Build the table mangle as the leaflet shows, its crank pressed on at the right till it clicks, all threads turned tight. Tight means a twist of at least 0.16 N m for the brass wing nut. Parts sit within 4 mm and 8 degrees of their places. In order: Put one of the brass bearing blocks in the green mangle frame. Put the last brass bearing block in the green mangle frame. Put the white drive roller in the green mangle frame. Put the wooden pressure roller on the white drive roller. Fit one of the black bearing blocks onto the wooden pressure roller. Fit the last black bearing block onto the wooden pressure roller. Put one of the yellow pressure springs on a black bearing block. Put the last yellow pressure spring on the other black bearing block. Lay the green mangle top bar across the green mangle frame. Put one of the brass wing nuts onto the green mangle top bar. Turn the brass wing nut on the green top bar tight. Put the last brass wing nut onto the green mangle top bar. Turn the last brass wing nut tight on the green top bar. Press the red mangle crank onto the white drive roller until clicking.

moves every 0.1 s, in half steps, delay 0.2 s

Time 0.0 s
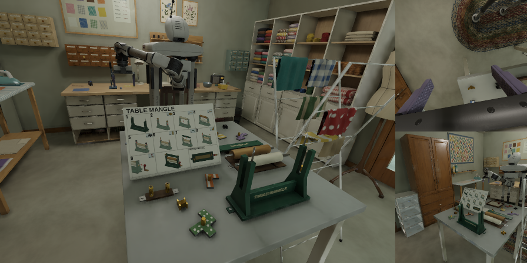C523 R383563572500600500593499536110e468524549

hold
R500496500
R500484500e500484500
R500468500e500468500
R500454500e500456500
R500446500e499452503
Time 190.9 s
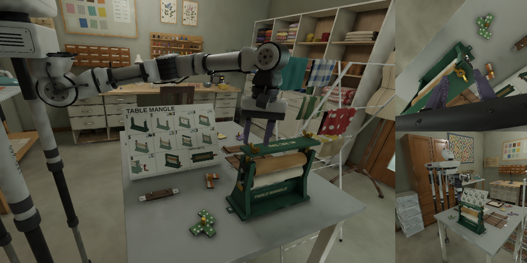C523 R545559373500600500401500516046e476514430

R464456595506518512500e470468554
R461472606505516509500e461468572
R459480607504514507500
R460486609503514505500
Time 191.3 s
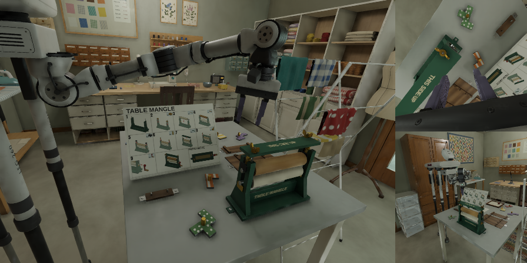C523 R539547389491599505405490529046e471507439

R460492609501512506500
R458494610501510506500
R458498610500510504500
R459500607499510503500
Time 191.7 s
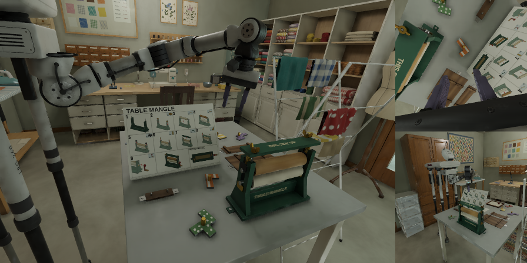C523 R530545412488599507408486537046e461505456

R459502607499510503500e436480558
R459504607500510504500e432474551
R456504606497510504500e436490551
R455508604496510505500
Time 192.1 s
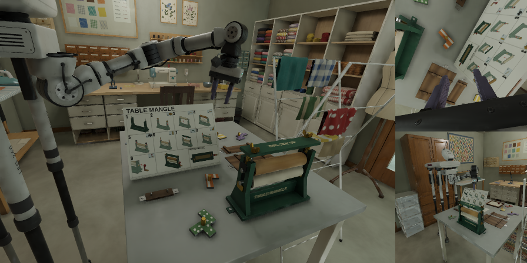C523 R523545431486599507411485543046e451504466

R456512606496508505500
R455516604496508505500
R454518603495508503500
R453522601493508504500e439496530
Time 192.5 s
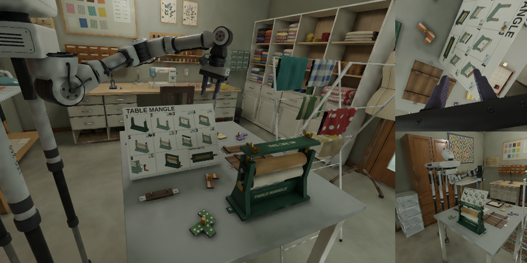C523 R513547456484599505415483550046e435505479

R452528599491508505500e441496526
R449534597489508506500e449512527
R448544590488508506500e456530528
R449556583483508507500e461518520
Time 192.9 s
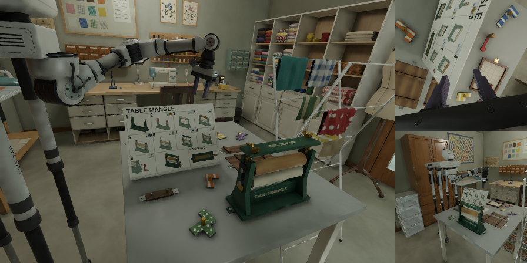C523 R504551474482598502418484556046e426505484

R448564574481508507500e466520518
R449574563480506508500e474524516
R452586550476504510500e484532513
R456594537476504510500e491546514
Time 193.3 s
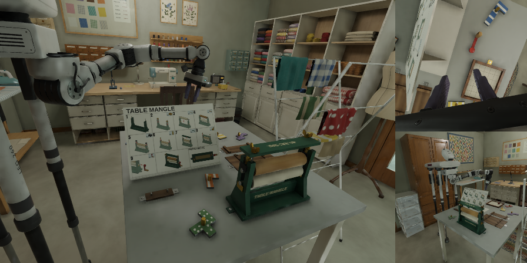C523 R492564493476597490423488563046e416512489

R457600527476502510500e494564514
R462604513476502510500e499570512
R466604504476502510500
R473594496478500509500
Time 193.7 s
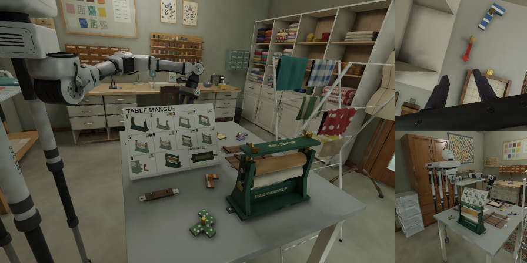C523 R482584501469591473425493566046e414523492

R477582494481500507500
R483566493485500506500
R487550493489500506500
R494528497
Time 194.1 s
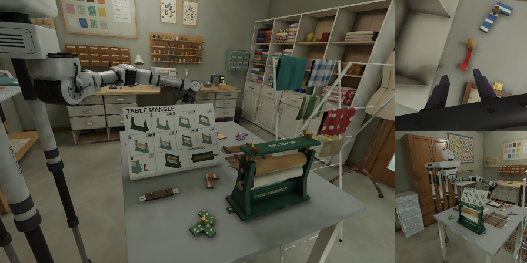C523 R477600500464585461426499567046e415534492

hold
hold
hold
Re504490500
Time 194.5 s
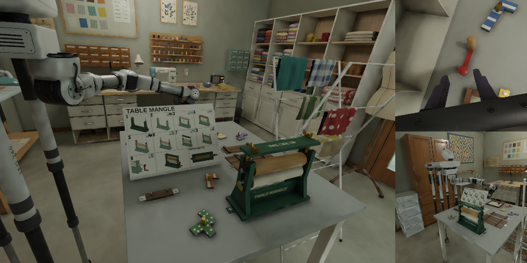C523 R476607499461582457426500567046e416539492

Re506478499
Re509470500
hold
Re504486498
